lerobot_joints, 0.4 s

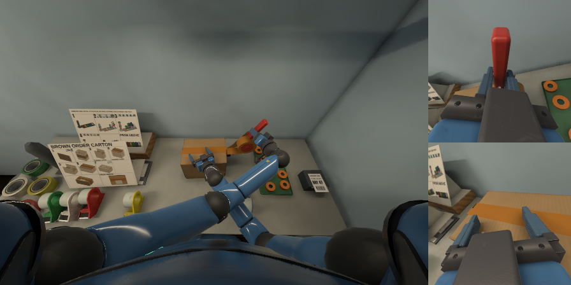R joints -35 1 93 -20 -23 21, 567 89 210, 85 43 -29, 45 -89 0, 94. L joints -56 40 58 -69 -73 35, 614 -216 339, 93 23 -30, -1 -79 -61, 28. Torso joints 845. Base. Head 0 52. Camera 103 -2 904, 62 0 -79, 0 -100 0
{"right_j1.pos": -35.0, "right_j2.pos": 1.3, "right_j3.pos": 93.2, "right_j4.pos": -19.7, "right_j5.pos": -23.1, "right_j6.pos": 20.7, "right_grip.pos": 100, "left_j1.pos": -55.7, "left_j2.pos": 40.3, "left_j3.pos": 58.1, "left_j4.pos": -68.7, "left_j5.pos": -73.3, "left_j6.pos": 35.1, "left_grip.pos": 30, "t1.pos": 845.0, "forward.pos": 0.0, "left.pos": 0.0, "turn_left.pos": 0.0, "pan.pos": 0.0, "tilt.pos": 52.1}

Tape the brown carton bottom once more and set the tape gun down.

{"right_j1.pos": -34.9, "right_j2.pos": 1.5, "right_j3.pos": 92.2, "right_j4.pos": -18.7, "right_j5.pos": -24.2, "right_j6.pos": 20.0, "right_grip.pos": 100, "left_j1.pos": -55.0, "left_j2.pos": 38.8, "left_j3.pos": 67.8, "left_j4.pos": -64.2, "left_j5.pos": -73.7, "left_j6.pos": 34.5, "left_grip.pos": 0, "t1.pos": 844.6, "forward.pos": 0.0, "left.pos": 0.0, "turn_left.pos": 0.0, "pan.pos": 0.0, "tilt.pos": 52.1}
